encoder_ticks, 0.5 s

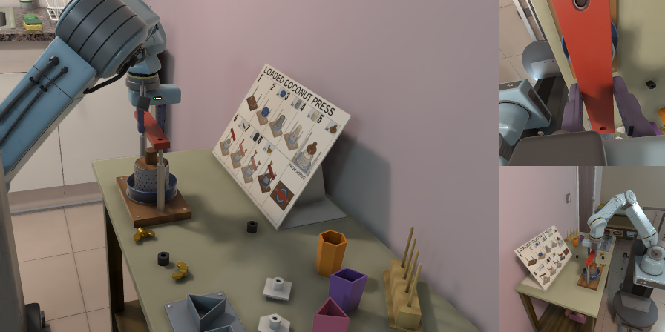R joints -75 -40 -103 102 -66 85 -43, 322 -385 190, 0 0 -100, 1 -100 0, 32. Torso joints 437. Camera -684 -166 612, 81 -39 -44, -39 -92 8
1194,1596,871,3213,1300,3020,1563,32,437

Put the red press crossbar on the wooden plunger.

1194,1591,868,3221,1296,3010,1572,23,437
